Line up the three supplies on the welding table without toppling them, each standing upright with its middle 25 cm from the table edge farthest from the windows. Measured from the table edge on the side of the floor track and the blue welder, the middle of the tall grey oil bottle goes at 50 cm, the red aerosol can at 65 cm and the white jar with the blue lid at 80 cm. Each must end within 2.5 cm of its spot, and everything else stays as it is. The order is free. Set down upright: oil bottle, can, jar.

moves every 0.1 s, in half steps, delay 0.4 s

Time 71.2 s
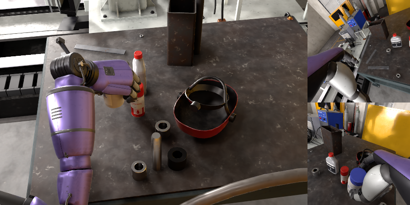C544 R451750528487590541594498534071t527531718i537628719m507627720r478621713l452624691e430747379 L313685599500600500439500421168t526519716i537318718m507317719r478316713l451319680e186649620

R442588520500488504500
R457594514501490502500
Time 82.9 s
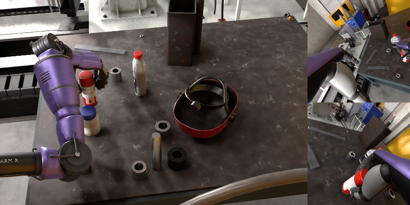C544 R416790579501600500574500567057t527537718i537620720m507621720r478614713l452617691e421759444 L313685599500600500439500421168t526519716i537318718m507317719r478316713l451319680e186649620

R499510498
R499524498
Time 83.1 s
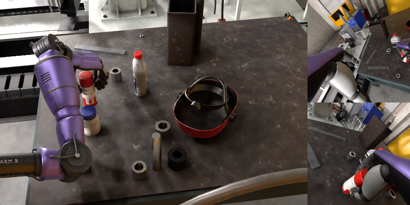C544 R416790579500600500574500568057t526537718i537620720m507621720r478614713l452617691e421759444 L313685599500600500439500421168t526519716i537318718m507317719r478316713l451319680e186649620

R498530497
R499524498
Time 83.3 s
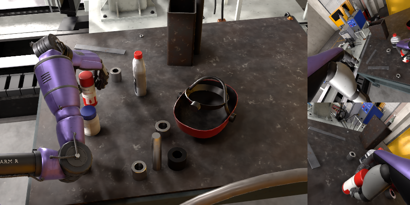C544 R416790579500600500574500568057t526537718i537620720m507621720r478614713l452617691e421759444 L313685599500600500439500421168t526519716i537318718m507317719r478316713l451319680e186649620

R496516498
R496508498
